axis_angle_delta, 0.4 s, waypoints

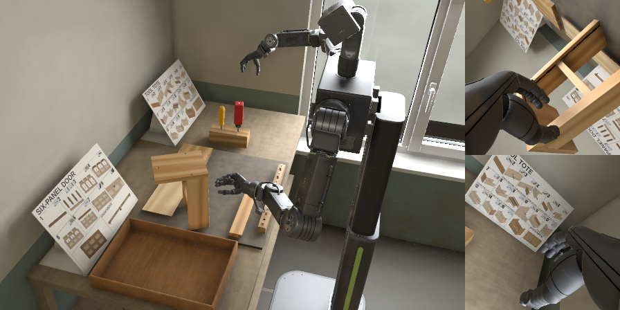R 520 -605 1132, 4 1 -100, 99 -11 4, 62, tips 12 2 105, 17 76 105, 4 77 105, -10 77 102, -23 78 90. L 435 152 1018, 86 50 0, -50 86 0, 34, tips 13 -16 104, 20 -62 106, 6 -63 105, -8 -34 55, -18 -33 50. Base. Camera 25 1427 2134, 22 -78 -58, -96 -28 2

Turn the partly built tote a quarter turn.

right position: 0.0 0.0 0.0; gripper: 6.2; thumb: 0.0 0.0 0.0; index: 0.0 0.0 0.0; middle: 0.0 0.1 0.0; ring: 0.0 0.0 0.0; little: 0.0 0.0 0.1
left position: 6.6 3.7 0.2; gripper: 3.5; thumb: 0.0 0.0 0.0; index: 0.0 0.0 0.0; middle: 0.0 0.0 0.1; ring: 0.0 0.0 0.0; little: 0.0 0.0 0.0
base: 0.0 0.0 0.0
